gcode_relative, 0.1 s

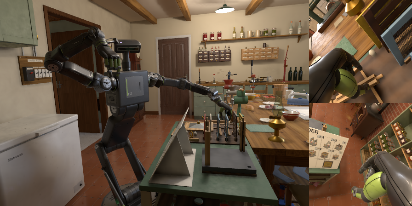R 375 -358 487, 0 0 -100, 100 0 0, 22, tips 15 21 124, 15 72 125, 6 43 74, -10 40 66, -21 39 60. L 512 548 97, 0 0 -100, -95 -31 0, 21, tips 15 -21 125, 15 -72 125, 7 -43 74, -10 -41 66, -21 -39 60. Base. Camera 1215 -941 514, -69 70 -17, 72 70 -4

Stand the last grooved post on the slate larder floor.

T1 G91 G1 X0.1 Y0.4 Z0.1
T2 G91 G1 X-0.5 Y-1.1 Z-7.7 A0.4 B0.0 C-0.1 S20.9
